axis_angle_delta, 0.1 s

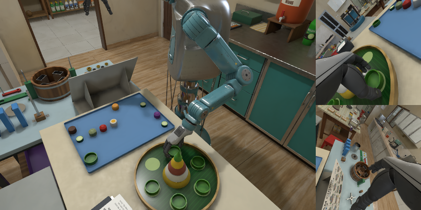R 504 35 479, 0 0 -100, 100 0 0, 96, tips 15 -12 123, 21 106 124, 4 106 125. L 153 552 35, 1 1 -100, -82 -57 -1, 63, tips 15 -8 125, 21 -85 125, 4 -86 126. Base. Camera 240 1146 813, -2 -76 -65, -100 3 0

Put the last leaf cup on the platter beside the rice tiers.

right position: 0.0 0.0 0.0
left position: 2.3 0.1 2.2; rotation: -0.03 0.02 -1.00 1.0; gripper: 6.5; thumb: 0.0 0.1 0.0; index: 0.0 -0.2 0.0; middle: 0.0 0.0 0.0
